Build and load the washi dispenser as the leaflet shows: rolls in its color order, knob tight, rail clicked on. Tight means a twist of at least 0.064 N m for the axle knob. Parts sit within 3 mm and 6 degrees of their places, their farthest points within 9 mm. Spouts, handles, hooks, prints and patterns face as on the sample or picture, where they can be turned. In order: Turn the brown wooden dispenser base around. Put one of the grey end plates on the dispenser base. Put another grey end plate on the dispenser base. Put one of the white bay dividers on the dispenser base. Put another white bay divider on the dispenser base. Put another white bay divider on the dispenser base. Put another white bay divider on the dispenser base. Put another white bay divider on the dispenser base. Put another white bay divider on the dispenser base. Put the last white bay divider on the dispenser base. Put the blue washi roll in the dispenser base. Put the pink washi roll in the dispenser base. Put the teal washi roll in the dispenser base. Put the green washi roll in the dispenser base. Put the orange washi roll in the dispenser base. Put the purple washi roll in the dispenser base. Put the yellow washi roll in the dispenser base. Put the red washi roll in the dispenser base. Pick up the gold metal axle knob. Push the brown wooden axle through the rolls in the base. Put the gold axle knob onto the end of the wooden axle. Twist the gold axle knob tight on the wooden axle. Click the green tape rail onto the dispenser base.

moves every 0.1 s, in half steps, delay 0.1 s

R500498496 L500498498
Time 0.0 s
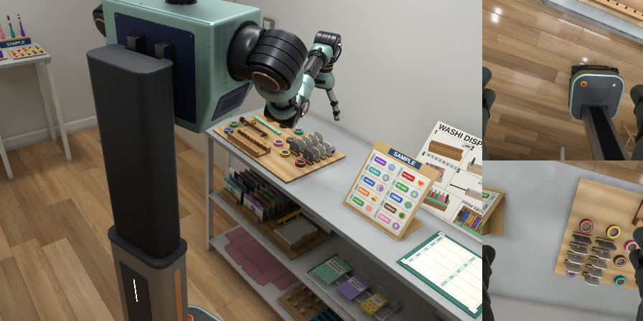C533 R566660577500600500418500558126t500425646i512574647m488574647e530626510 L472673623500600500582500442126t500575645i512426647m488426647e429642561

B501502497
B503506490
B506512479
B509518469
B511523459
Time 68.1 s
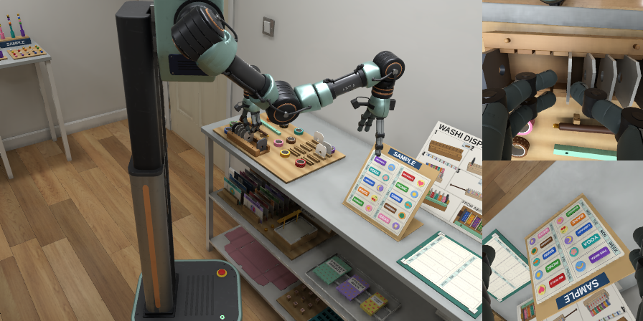C533 R601660530500600500494500600126t500425646i512574647m488574647e527626517 L512713637503600495438506578014t500517645i512486646m488486646e434635650

L602480468500438504500t500498500
L612492464500432504500
L614498464502430502500
L612500466502430502500
L610502466502430502500
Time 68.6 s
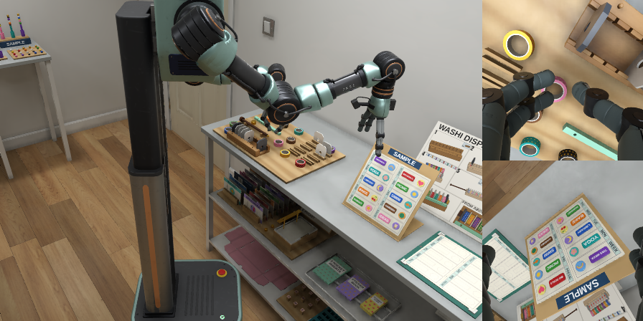C533 R602660530500600500494500600126t500425646i512574647m488574647e527626517 L539709630503600497406503534016t500517646i512484646m488484647e457650631

L610504468502430502500
L612504466500428502500
L610504468500430502500
L606506468502434502500
L595506471502440502500
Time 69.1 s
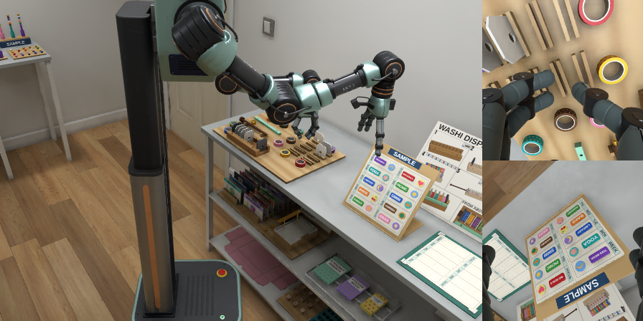C533 R601660530500600500494500600126t500425646i512574647m488574647e527626517 L570711622500600499405500468016t500517646i512484646m488484647e490649617

L561514481500458500500
L530520490500476498500
L506514498
hold
L496500500
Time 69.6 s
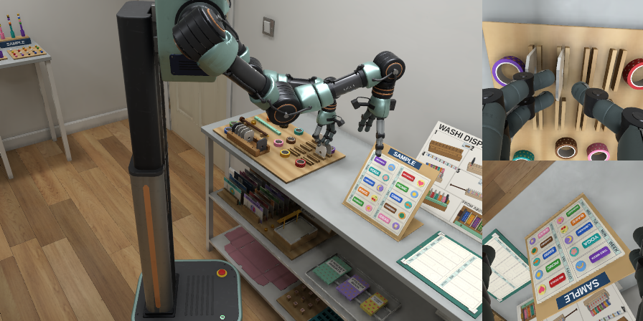C533 R601660530500600500494500600126t500425646i512574647m488574647e526627517 L585715618500600500421500439016t500517646i512484646m488484647e507642613

L498500498500500500500
hold
hold
L488492493500502500500
L475488485500506500500
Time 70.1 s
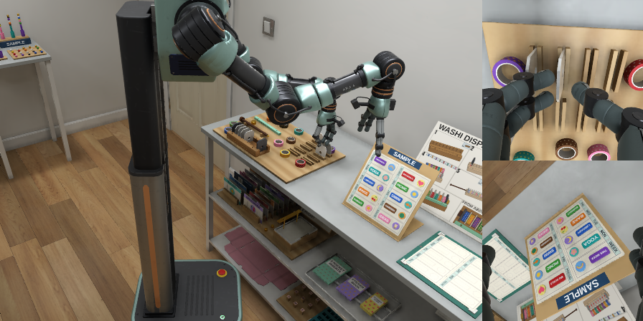C533 R601660530500600500494500600126t500425646i512574647m488574647e527626517 L585715617500600500421500439016t500517646i512484646m488484647e507642613

L463486478500508500500
L456486472500508500500
L469500482500506500500
L483514489
L496514496
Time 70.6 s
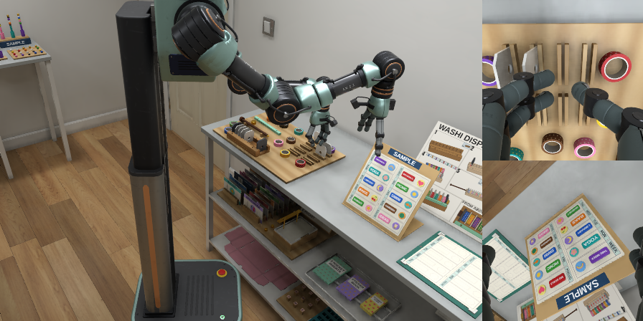C533 R601660530500600500494500600126t500425646i512574647m488574647e527626517 L577713612500600500417500444016t500517646i512484646m488484647e498647609

hold
hold
hold
hold
hold
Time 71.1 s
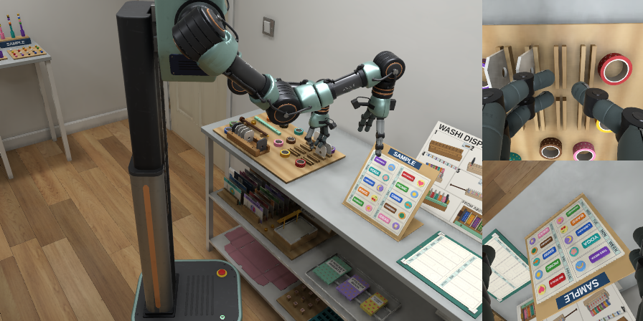C533 R601660530500600500495500600126t500425646i512574647m488574647e527626517 L577715612499600500417499444016t500517646i512484646m488484647e498647609

L502514500502496500500t500495500i500504500m500505500
L504530500502492500500
L504522500t500495500i500504500m500505500
L502506500500498498500t500495500i500504500m500505500
Lt500495500i500504500m500505500
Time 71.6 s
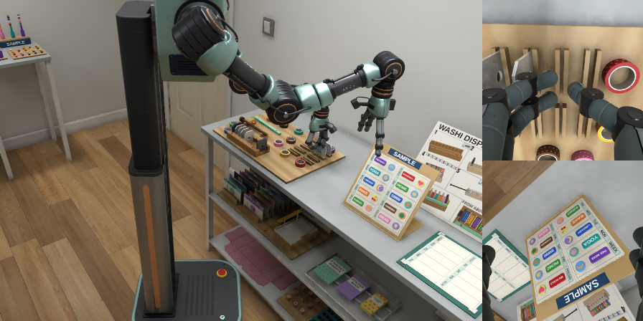C533 R601660530500600500494500600126t500425646i512574647m488574647e527626517 L578719612499600500419500441008t500513646i512488646m488488647e500646609

Lt500495500i500504500m500505500
Lt500495500i500505500m500505500
L498498500i500505500
Lt500497499i500502499m500502499
L498494500t500489495i500507497m500509496
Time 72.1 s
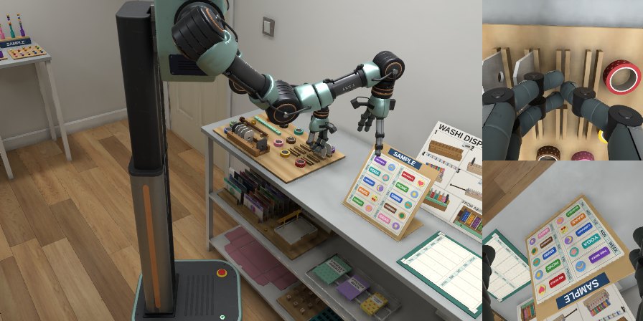C533 R601660530500600500494500600126t500425646i512574647m488574647e527626517 L578720612500600500419500441000t500506646i512494647m488495647e499646609

L498476498t500483490i500512494m500514493
L492452500500504500500t500479487i500516492m500517491
L478424505502514500500t500487493i500509496m500511495
L457412514502528498500t500494498i500504499m500506498
L425428524504548498500t500501501i500498501m500500501
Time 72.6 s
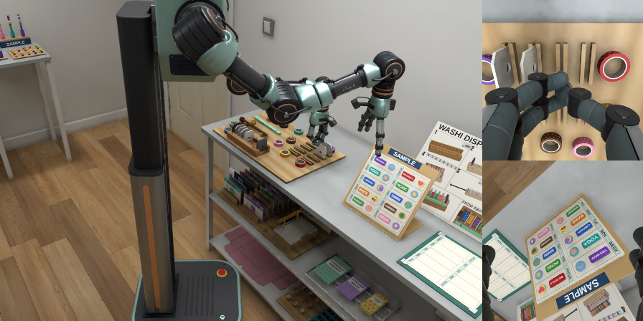C533 R601660530500600500494500600126t500425646i512574647m488574647e527626517 L576710613500600501417501445000t500502643i512497645m488498645e496647609

L398456534506568498500t500501500
L386480540506578498500t500501500m500499500
L384494542506580498500m500500499
L380500543508582498500t500499499m500501499
L384500540508580496500i500501500
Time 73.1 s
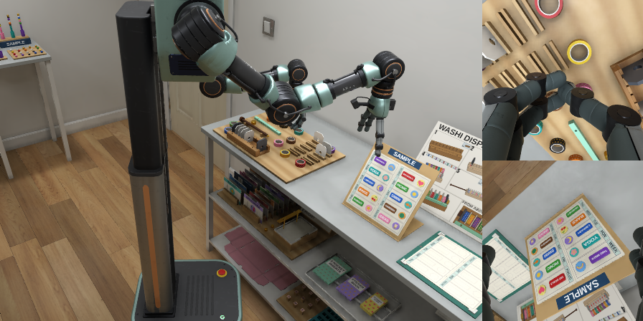C533 R601660530500600500494500600126t500425646i512574647m488574647e527626517 L551699622505600504400505502000t500504645i512495646m488496647e469653616

L382500541506580496500
L386502540506578498500
L398522534506570498500
L417544527504556498500
L449552515502534498500
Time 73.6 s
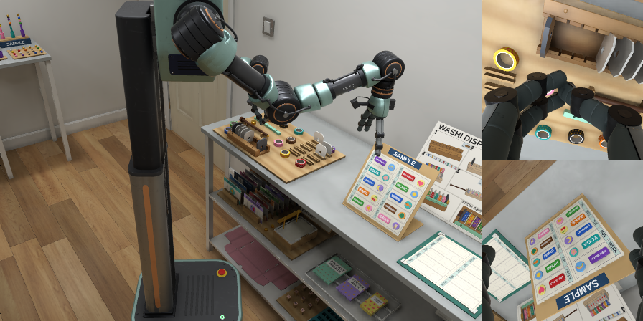C533 R601660530500600500494500600126t500425646i512574647m488574647e527626517 L521701632512599504427506568000t500504644i512496646m488496646e435641641

L480546505502514500500
L496526498
L500506498500500500500
hold
L496498500
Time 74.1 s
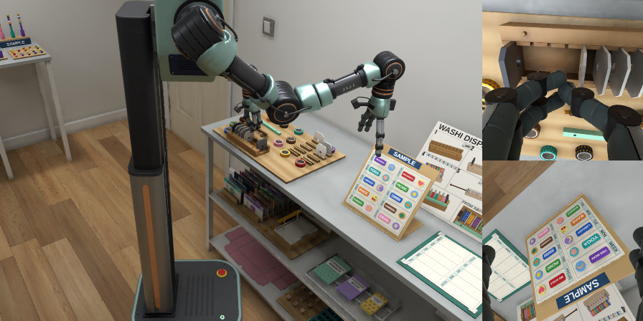C533 R601660530500600500495500600126t500425646i512574647m488574647e527626517 L515711634513599503439506579000t500504644i512496646m488496646e429637642

hold
hold
L520498493500486500500t500500499m500500499
L545498487498470502500t500505500i500495500m500495500
L575498480496452502500t500511501i500490501m500489501
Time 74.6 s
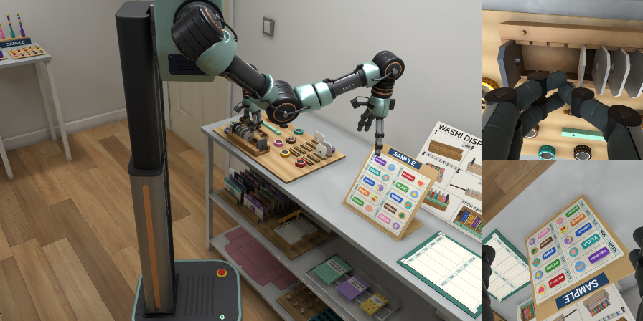C533 R601660530500600500494500600126t500425646i512574647m488574647e527626517 L516711634513599503436506577000t500504644i512496646m488496646e430638641

L601498472496438502500t500513501i500489500m500488501
L612500468494430504500t500509501
L616500468494426504500i500496500m500496500
L619498469494424504500
L619498469494422502500
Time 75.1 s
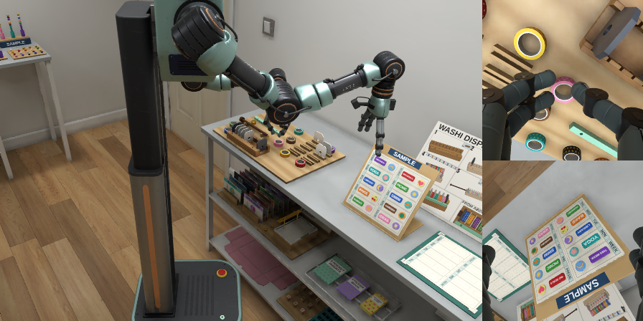C533 R601660530500600500494500600126t500425646i512574647m488574647e527626517 L542711628507600504405506529015t500517645i512485646m488484647e458652623

L617498470494424502500
L617498470494424502500
L613498472496426502500
L601500474496434502500
L571510480496454500500
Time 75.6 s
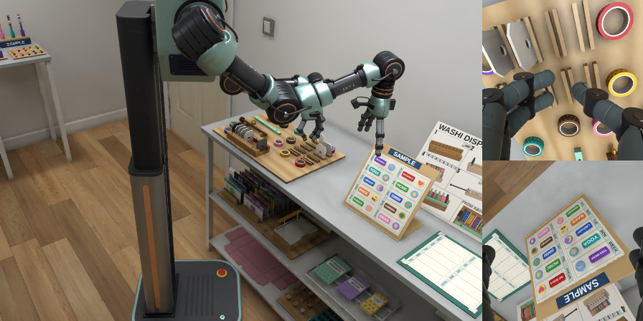C533 R601660530500600500494500600126t500425646i512574647m488574647e527626517 L574712620501600502409502459016t500517645i512485646m488484647e494648614

L536518490498474500500
L508514496
hold
L496498500
L498498500
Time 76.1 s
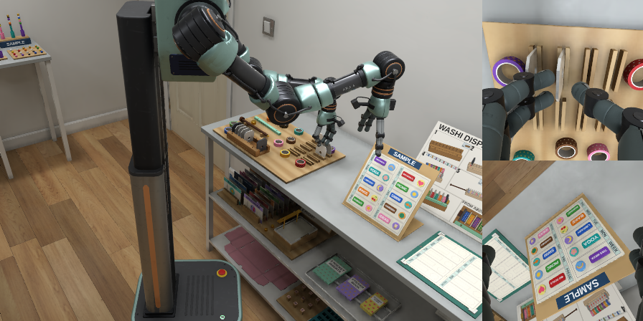C533 R601660530500600500494500600126t500425646i512574647m488574647e526627517 L585715617500600500421500439016t500517645i512485646m488484647e506642613

L498502500t500496500i500504500m500504500
L500516504t500495500i500505500m500505500
L502528506500498500500m500505500
L500520504t500495500i500505500m500505500
L498506500t500495500i500505500m500505500
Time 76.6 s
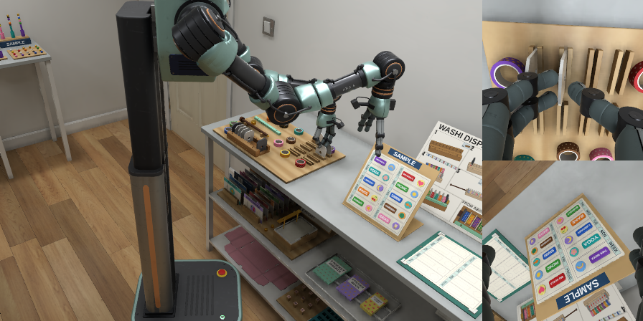C533 R601660530500600500494500600126t500425646i512574647m488574647e527626517 L586719618500600500421500439008t500513645i512488647m488488647e508641613

Lt500495500i500505500m500505500
Lt500495500i500505500m500505500
Lt500495498i500504498m500504498
Lt500486492i500511494m500511494
Lt500477486i500517490m500518490
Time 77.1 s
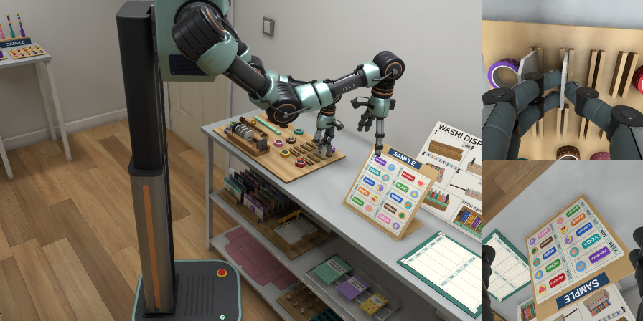C533 R601660530500600500494500600126t500425646i512574647m488574647e526626517 L586719618500600500421500439000t500509646i512492647m488492647e508641613

L498494500t500476485i500519490m500519490
L498474500m500519490
L494452500500504498500
L478426503500514498500
L454412509502526500500
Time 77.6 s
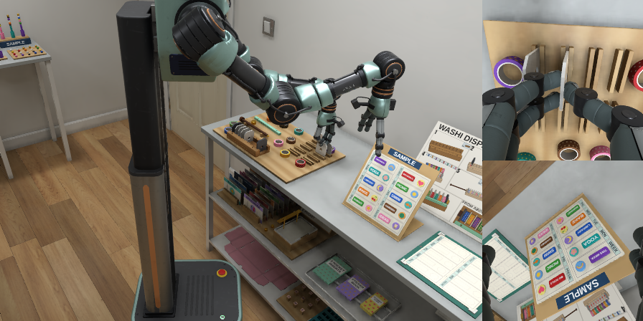C533 R601660530500600500494500600126t500425646i512574647m488574647e527626517 L586715618500600500420501440000t500507644i512493646m488493646e506642613

L423426516504546498500
L395454524506562498500
L379480529506572498500
L377498529506576498500
L379512527506576498500
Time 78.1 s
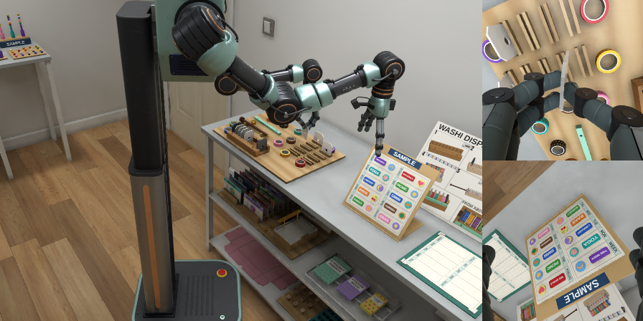C533 R601660530500600500494500600126t500425646i512574647m488574647e527626517 L564699623504600503402504481000t500507644i512493646m488493646e482651617

L377518527506576498500
L379522527506576498500
L381526527506574496500
L387528526506570496500
L397528524506564498500
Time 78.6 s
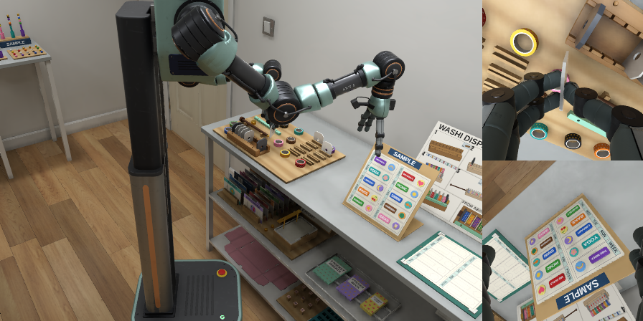C533 R601660530500600500494500600126t500425646i512574647m488574647e527626517 L532704630510599504414507550000t500507644i512493646m488493646e446648632

L425526516504548500500
L456520508502528500500
L480512503502512500500
hold
L496500498500500500500
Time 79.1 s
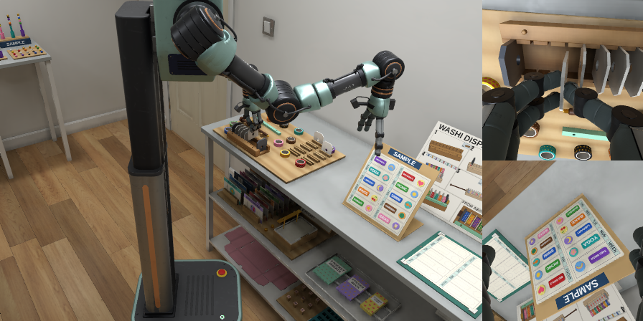C533 R601660530500600500494500600126t500425646i512574647m488574647e527626517 L515711634513599503439506579000t500507644i512493646m488493646e430637642

L496498498
hold
L496506500496500496500
L494512502494500494500
L494508500496500494500
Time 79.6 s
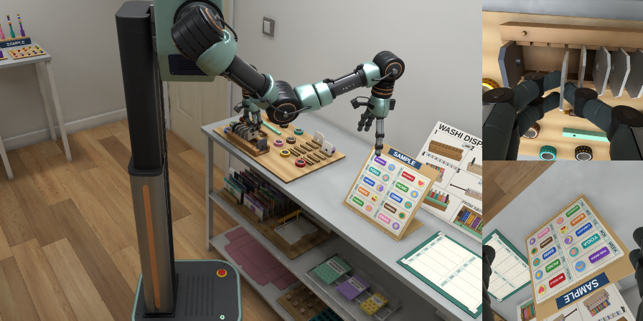C533 R601660530500600500494500600126t500425646i512574647m488574647e527626517 L514711634514599502439507579000t500507644i512493646m488493646e429636643

L494500496
L496498494
L500498492
hold
L500498494
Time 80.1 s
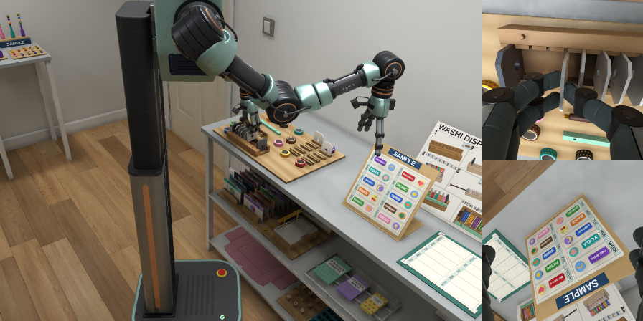C533 R601660530500600500494500600126t500425646i512574647m488574647e527626517 L514713634516599500439510579000t500507644i512493646m488493646e427635644

L500498494
L500498494
L498498496498498502500
L496498496496496504500
L496500498496500504500
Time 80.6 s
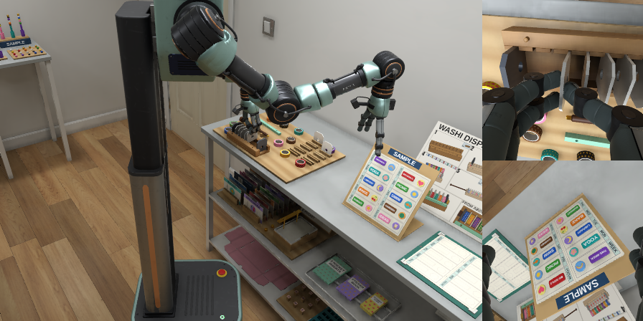C533 R601660530500600500494500600126t500425646i512574647m488574647e527626517 L514713633516599499439510578000t500507644i512493646m488493646e428636643

L498500500496502504500
L500500500496498504500
L500498500498494504500
L498498500498500502500
L498500498498506502500
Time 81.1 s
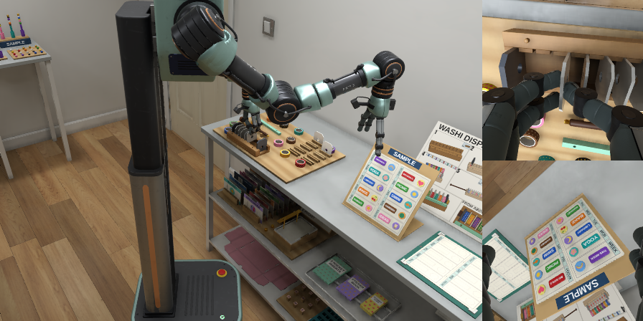C533 R601660530500600500494500600126t500425646i512574647m488574647e527626517 L514713633512599497437510577000t500507644i512493646m488493646e430636645

L498500498498502502500
L498500500498494502500
L500500502498498504500
L502500502496504506500
L500500500
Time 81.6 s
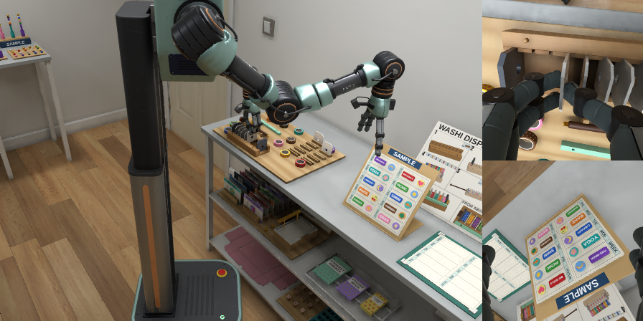C533 R601660530500600500494500600126t500425646i512574647m488574647e527626517 L514713634509599495437510577000t500507644i512493646m488493646e431637646

hold
hold
hold
hold
hold
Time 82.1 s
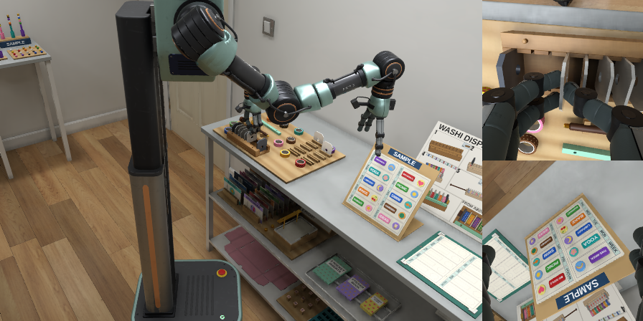C533 R601660530500600500494500600126t500425646i512574647m488574647e527626517 L514714634507599493438510578000t500507644i512493646m488493646e433637646

L498500498
hold
hold
hold
L500510496502500502500t500488494i500510495m500510495
L500518496502500506500t500499500i500501500m500501500
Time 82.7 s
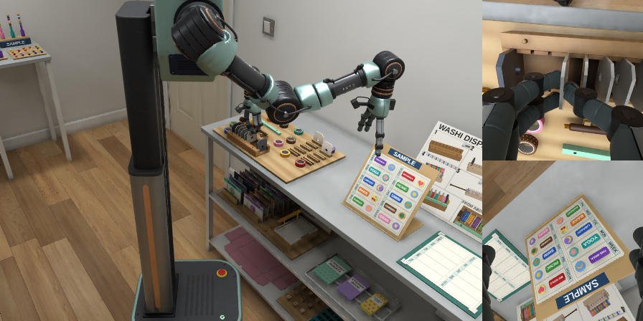C533 R601660530500600500494500600126t500425646i512574647m488574647e527626517 L514714634507600493438510578000t500507644i512493646m488493646e433637646

L500514496t500501500i500499500m500499500
L500504498t500503500i500497500m500497500
L498502498
Lt500502500
Lt500502500
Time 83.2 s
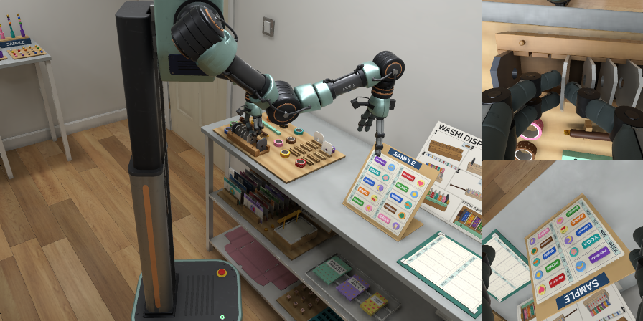C533 R601660530500600500494500600126t500425646i512574647m488574647e527626517 L514717633505600494438507578002t500510644i512490646m488490646e434640642

Lt500503500i500499500m500499500
L498498500t500506500i500496500m500496500
L498482500t500509501i500495500m500495500
L504464502500494500500t500510501i500495500m500495500
L536458504500476500500t500506501
L573466510500456502500t500500501
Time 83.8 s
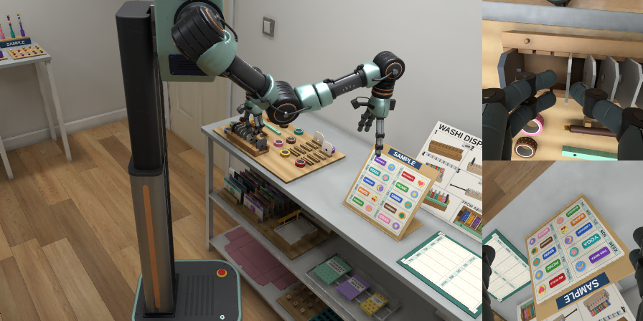C533 R601660530500600500494500600126t500425646i512574647m488574647e527626517 L515713634505600494436507577015t500517645i512486646m488486646e434639645

L601480512500440504500
L611494512500432504500
L613498512502430504500
L615500514502428504500t500499500
L611500514502430502500
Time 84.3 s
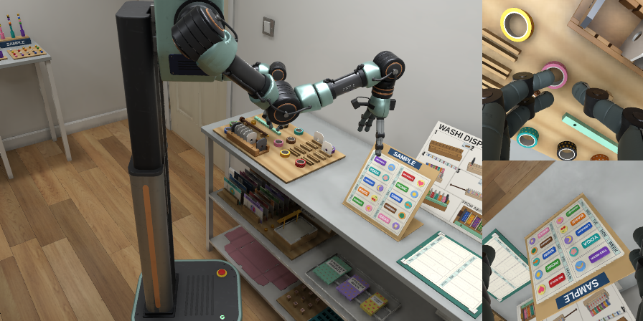C533 R602660530500600500494500600126t500425646i512574647m488574647e527626517 L541709638504600497405504532016t500518646i512484646m488484646e459648639

L611502514502430502500
L613504514500428502500
L611506514500430502500
L605506512502436502500
L593506511502442502500
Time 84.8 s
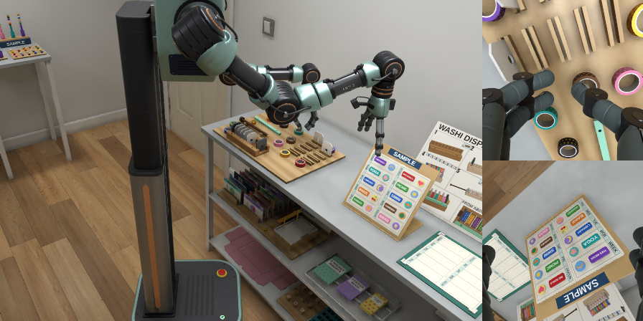C533 R601660530500600500494500600126t500425646i512574647m488574647e527626517 L572711642501600499406501467016t500517646i512484646m488484646e492646631

L563512509502460502500
L530518504502478500500
L508514500
L498504500500498498500
hold
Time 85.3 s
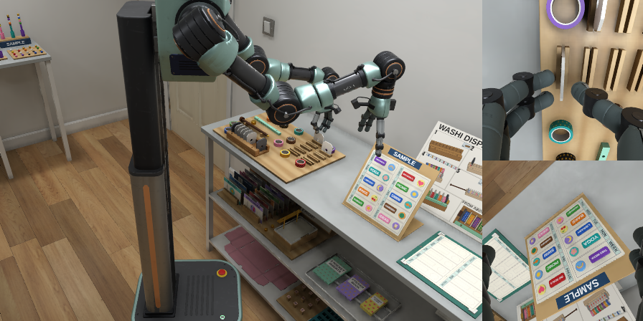C533 R601660530500600500494500600126t500425646i512574647m488574647e526627517 L587715644499600500421500439016t500517646i512484646m488484646e511637629

hold
L498514500t500496500i500503500m500503500
L498528500t500495500i500504500m500504500
L498522498t500495500m500504500
L498506498t500495500i500504500m500504500
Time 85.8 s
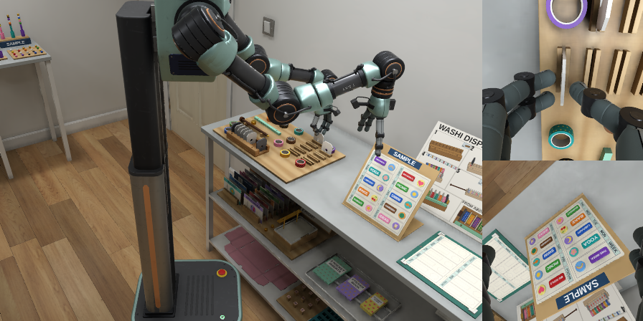C533 R601660530500600500494500600126t500425646i512574647m488574647e527626517 L587718645500600500421500439011t500514646i512486646m488486646e512636629

Lt500495500i500504500m500504500
Lt500495500i500504500m500504500
Lt500495500i500504500m500504500
Lt500499500i500505500m500505500
Lt500491495i500506497m500507497
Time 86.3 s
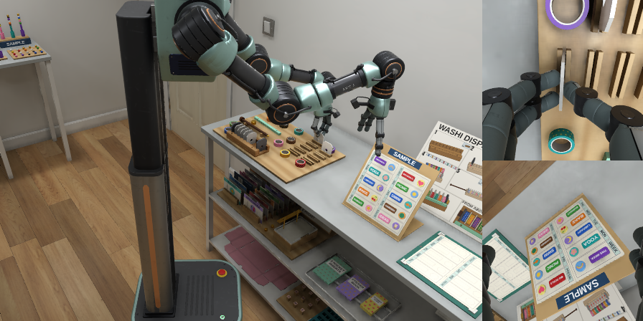C533 R601660530500600500494500600126t500425646i512574647m488574647e526627517 L587720645500600500421500439001t500508646i512490647m488491647e513636628

L496494498t500481489i500513493m500513493
L494474498t500473483i500518490m500518490
L488454497502506500500t500475485
L464456492502522498500i500518491m500518491
L437464487504538498500
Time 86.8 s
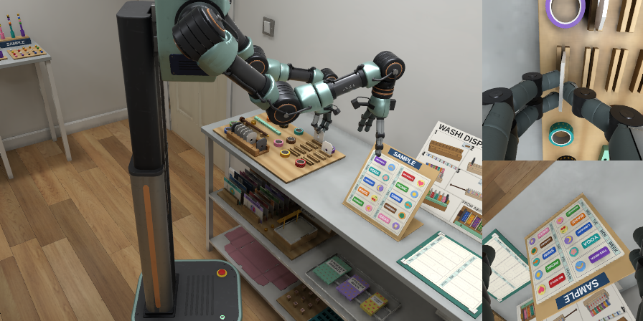C533 R601660530500600500494500600126t500425646i512574647m488574647e527626517 L586715644500600500420500441000t500506645i512492646m488492646e509638629

L417472485504550498500
L401484479504562498500
L381496477506574498500
L372500475506580496500
L372500475506582496500
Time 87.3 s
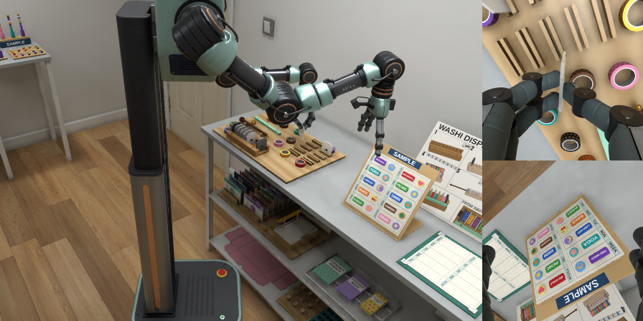C533 R601660530500600500494500600126t500425646i512574647m488574647e527626517 L563709640504600504401505487000t500506645i512492646m488492646e481649630

L368500473506582498500
L370498475508582498500
L379498477506578496500
L387500478506572498500
L419506482504552498500
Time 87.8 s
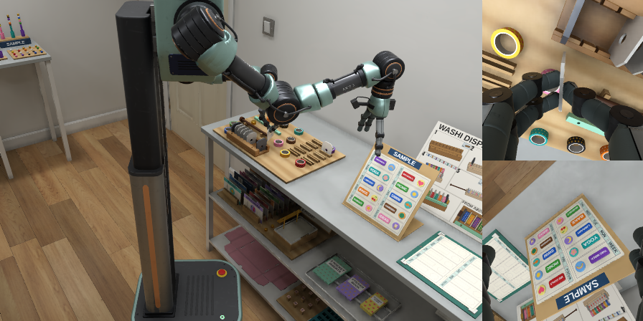C533 R601660530500600500494500600126t500425646i512574647m488574647e527626517 L529709633511599504420507559000t500506645i512492646m488492646e443646634

L451510489502532500500
L480506495
hold
L500498498500500500500
L498498498
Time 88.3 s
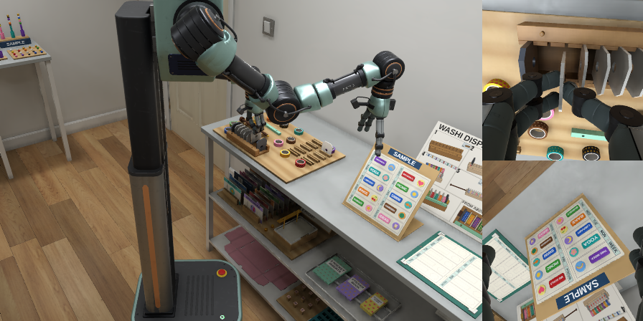C533 R601660530500600500494500600126t500425646i512574647m488574647e527626517 L517711631513599503439506579000t500506645i512492646m488492646e431641635

L496500500
L492506500
L492510500
L492508498
L494502496
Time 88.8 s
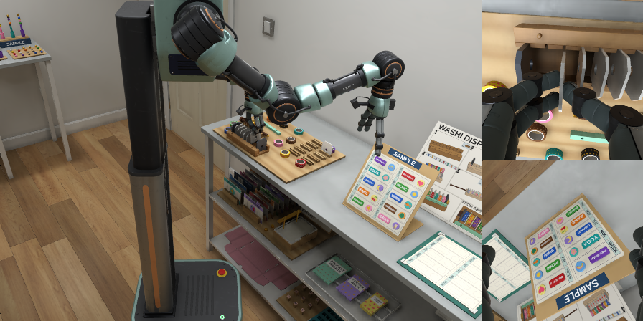C533 R601660530500600500494500600126t500425646i512574647m488574647e527626517 L517712631513599503439506579000t500506645i512492646m488492646e431641635

hold
L498498494
L500498494
L500498494
L500498494
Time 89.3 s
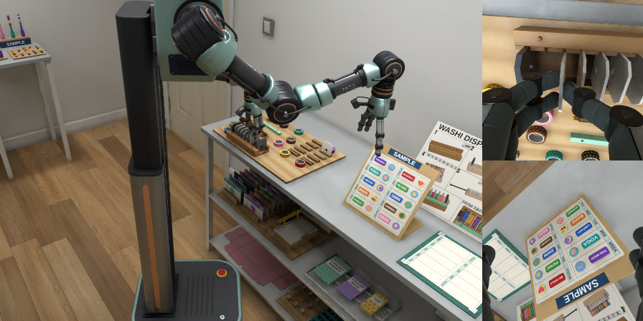C533 R601660530500600500494500600126t500425646i512574647m488574647e527626517 L516713630513599503439506579000t500506645i512492646m488492646e430641634

L500498494
L498498496498498502500t500477486m500519490
L496498498
L498500498496500504500
L498500498496502504500
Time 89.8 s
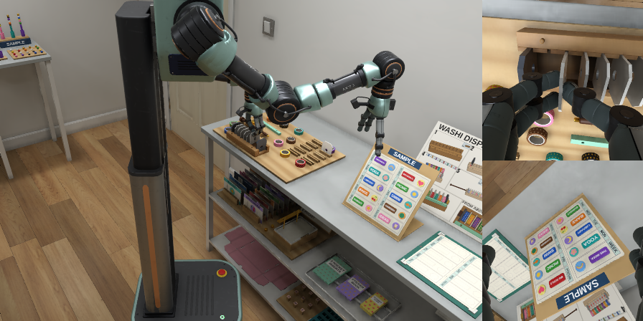C533 R601660530500600500494500600126t500425646i512574647m488574647e527626517 L516713629512599502438506578000t500506645i512492646m488492646e431642633

L500500500496498504500
hold
L498498500498500502500
L498498498498504502500
L500500500498500502500
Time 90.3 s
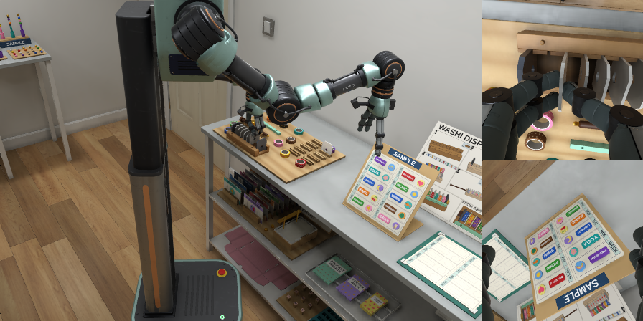C533 R601660530500600500494500600126t500425646i512574647m488574647e527626517 L516713629508600499437506578000t500506645i512492646m488492646e433642635

L500500500498496502500
L500500502496498504500
L500502502496504504500
L500502502498504504500
hold
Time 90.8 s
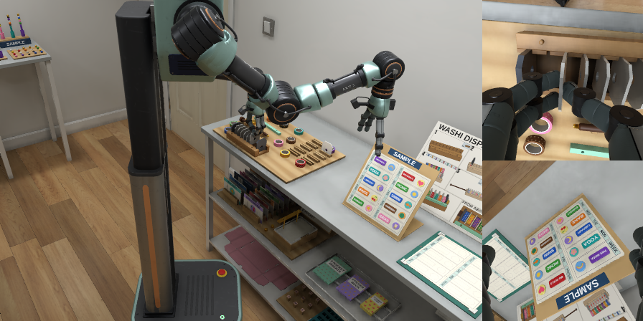C533 R601660530500600500494500600126t500425646i512574647m488574647e527626517 L517714630505600497438506578000t500506645i512492646m488492646e435642637

hold
Lt500478487
L500508498502500502500t500489495i500509496m500509496
L502518498502500504500t500501500i500500501m500500501
L502516496502500504500t500502500i500498500m500498500
